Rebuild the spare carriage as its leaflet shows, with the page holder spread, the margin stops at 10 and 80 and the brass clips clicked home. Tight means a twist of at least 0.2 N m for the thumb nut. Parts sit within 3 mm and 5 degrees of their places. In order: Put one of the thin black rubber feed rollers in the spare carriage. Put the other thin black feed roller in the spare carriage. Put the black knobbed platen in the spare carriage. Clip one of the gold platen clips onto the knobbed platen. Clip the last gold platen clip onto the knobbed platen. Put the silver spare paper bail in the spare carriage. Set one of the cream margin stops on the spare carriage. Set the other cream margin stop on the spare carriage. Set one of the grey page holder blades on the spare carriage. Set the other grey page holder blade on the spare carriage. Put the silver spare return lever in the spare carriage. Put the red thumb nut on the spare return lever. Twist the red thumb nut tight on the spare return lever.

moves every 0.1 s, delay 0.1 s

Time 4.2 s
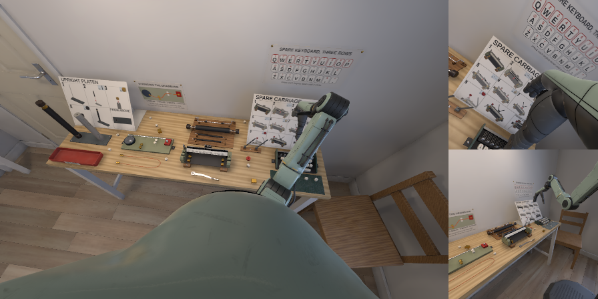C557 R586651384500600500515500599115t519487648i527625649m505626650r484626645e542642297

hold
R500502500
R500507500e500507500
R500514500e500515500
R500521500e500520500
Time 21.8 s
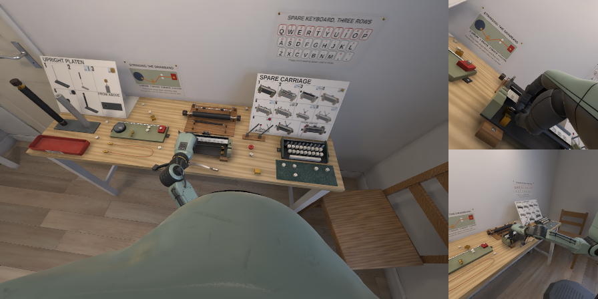C557 R459675373512584553509446584005t520544648i530567650m508567649r486551567e502664248

R498503500
R499501500500500502500
R500501500500500503500
hold
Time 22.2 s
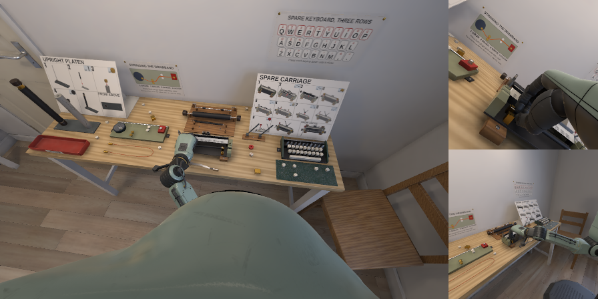C557 R459677374510584553510446583005t520544648i530567650m508567649r486551567e502664248

R500500500501500501500
hold
hold
Rt501513496i499493498m499494498r500501500
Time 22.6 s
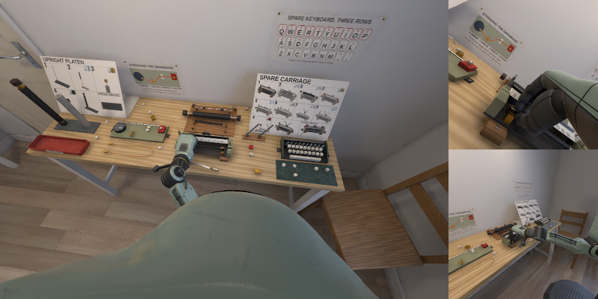C557 R458677374510584554511445583005t520544648i530567650m508567649r486551567e502664248

Rt500504499i500498499m500498499r500501500
Rt500499500i500501500m500501500r500499500
Rr500499500
Rt500499500i500501500m500501500
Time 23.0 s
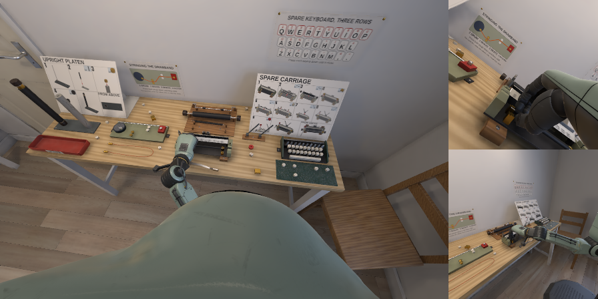C557 R458676374510584554511445583007t520542648i531569650m508568649r486551567e502664248

Rt500499500i500501500m500501500
Rt500497500i500503500m500503500
Rt500496500m500504500
Rt500496500m500504500
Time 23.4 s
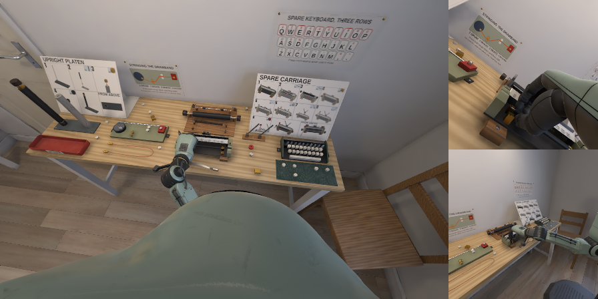C557 R458676374510584554511445583010t520542648i531571650m508570649r486551567e502664248

Rm500504501
Rt500496501m500504501
Rt500496501
hold
Rt500496501m501504502
hold
R500500500t500495501
R499492495
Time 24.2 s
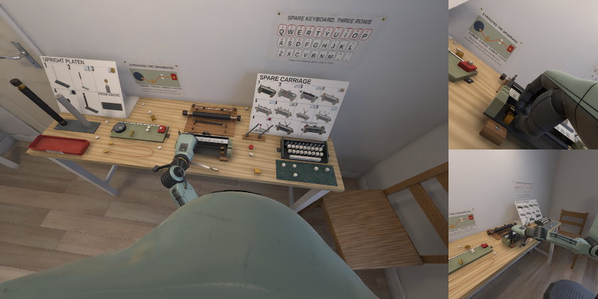C557 R458676373510584554511445583013t520540648i531572650m508572649r486551567e502664248

R498481491499500500500t500494501i500501500m500505501
R499469495497504500500t500499500i500503500m500501500r500499504
R500463504494509501500t500501500r500499506
R500473519492513504500r500500508
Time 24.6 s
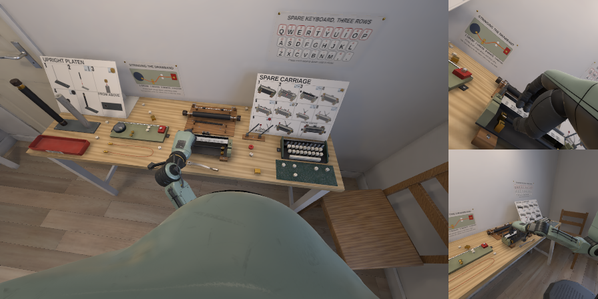C557 R458664372512586550517449584020t520536648i531574650m509576650r486550571e498664254

R502488534490516505500r500499507
R504494541490518506500r500499506
R505496542490518506500
R505497542490517506500
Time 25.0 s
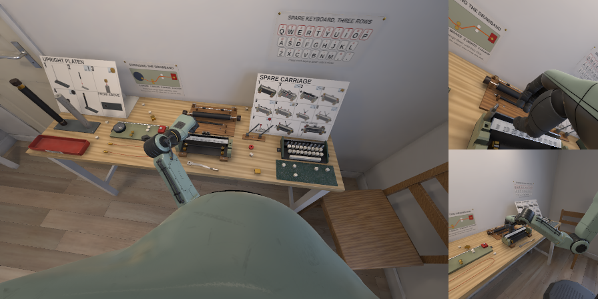C557 R460661387515593532543464583019t520537648i531575650m509575650r487549579e484658277

R505498543491517506500r500500501
R505498543491517506500
R505498540491516506500
R505498535493514505500
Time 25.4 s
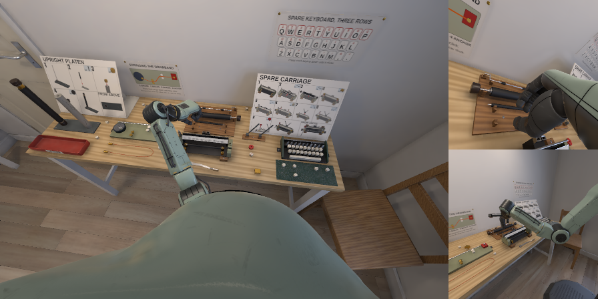C557 R462661405512598514566482573019t520537648i531575650m509575650r486549579e475644301

R505499532494513505500
R504499527494515506500
R503498520494517509500
R503499512495520513500
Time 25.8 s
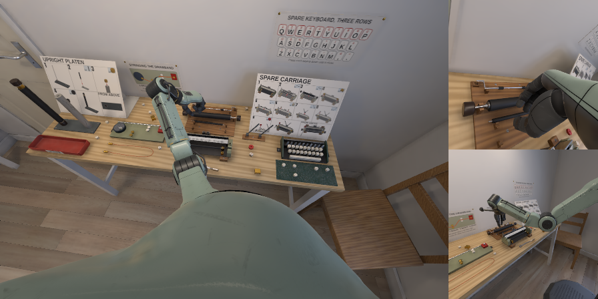C557 R464661417503600502583496556019t520537648i531575650m509575650r486549579e472628319

R504499506496525516500
R505499504495528518500
R504500503495529518500
R503503503495527517500
